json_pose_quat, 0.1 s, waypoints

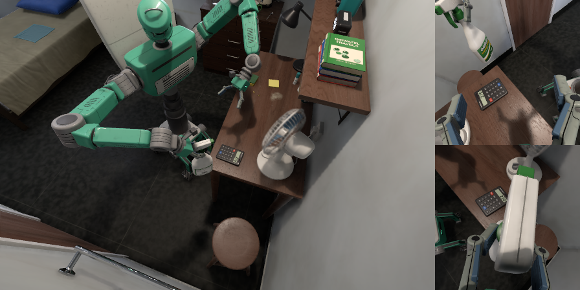R 562 -292 260, 32 56 -76, 86 -50 0, 30. L 477 8 282, -6 -76 -64, -99 13 -7, 116. Base. Camera 894 -589 1030, -33 41 -85, 76 65 2
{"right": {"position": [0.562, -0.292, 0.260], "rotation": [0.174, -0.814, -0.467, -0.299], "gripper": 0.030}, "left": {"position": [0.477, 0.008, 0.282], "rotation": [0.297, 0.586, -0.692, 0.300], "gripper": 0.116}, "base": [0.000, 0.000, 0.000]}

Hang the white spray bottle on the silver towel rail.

{"right": {"position": [0.562, -0.289, 0.263], "rotation": [0.173, -0.815, -0.467, -0.296], "gripper": 0.000}, "left": {"position": [0.477, 0.012, 0.282], "rotation": [0.298, 0.586, -0.691, 0.302]}, "base": [0.000, -0.003, -0.003]}
